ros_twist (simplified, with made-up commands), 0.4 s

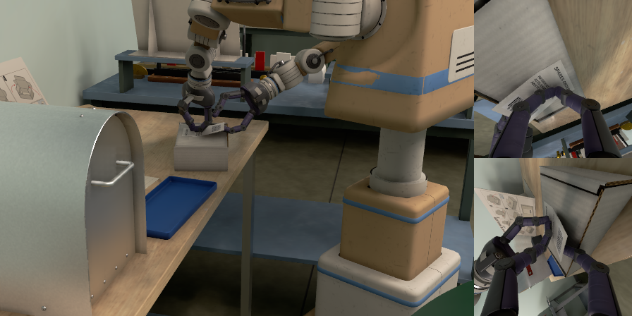R 508 34 99, 31 84 -45, -38 -32 -87, 29, tips 0 -23 146, 0 23 145. L 559 78 78, 32 -25 -91, 93 27 25, 0, tips 0 9 146, 0 -1 144. Base. Camera -595 1286 580, 60 -72 -33, -76 -65 2

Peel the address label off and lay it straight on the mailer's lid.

right_twist: {linear: {x: -0.017, y: -0.014, z: 0.005}, angular: {x: 0.00, y: 0.00, z: 0.00}}
right_gripper: {position: 0.044}
right_thumb: {thumb_x: 0.000, thumb_y: 0.000, thumb_z: 0.000}
right_index: {index_x: 0.000, index_y: 0.003, index_z: 0.003}
left_twist: {linear: {x: 0.000, y: 0.001, z: 0.000}, angular: {x: 0.00, y: 0.00, z: 0.00}}
left_gripper: {position: 0.000}
left_thumb: {thumb_x: 0.000, thumb_y: 0.000, thumb_z: 0.000}
left_index: {index_x: 0.000, index_y: 0.000, index_z: 0.000}
cmd_vel: {linear: {x: 0.000, y: 0.000}, angular: {z: 0.000}}
